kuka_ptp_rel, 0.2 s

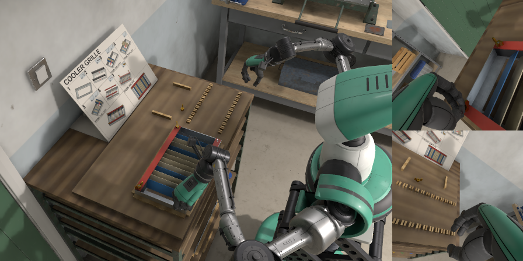R joints 116 75 -77 132 77 -100 72, 432 -263 191, -1 0 -100, 94 -35 -1, 22, tips 15 28 125, 24 65 125, 6 65 125, -10 40 66, -22 39 60. L joints 116 61 -101 123 65 -105 115, 475 273 77, 0 0 -100, -52 -85 0, 0, tips 18 -44 121, 23 -55 123, 6 -53 122, -10 -40 59, -21 -40 54. Torso joints 203. Base. Camera 228 778 1080, 25 -61 -75, -92 -40 1

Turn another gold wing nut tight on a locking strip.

R: GRIP(21.8)
L: PTP_REL {A1 -0.13, A2 6.77, A3 0.61, A4 4.09, A5 -3.69, A6 9.88, A7 -16.78}
L: SET_thumb({thumb_x -1.1, thumb_y 6.2, thumb_z 2.1})
L: SET_index({index_x -0.1, index_y -1.8, index_z 1.1})
L: SET_middle({middle_x 0.0, middle_y -1.7, middle_z 1.0})
L: SET_little({little_x -0.2, little_y -0.7, little_z -1.4})
